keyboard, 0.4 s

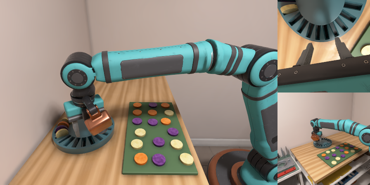R -174 362 428, -7 99 9, 84 1 55, 58. Base. Camera 455, 1 45 89, 100 -1 0

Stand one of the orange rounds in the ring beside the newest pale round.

> d60 f3 s18 k13 e1 l9
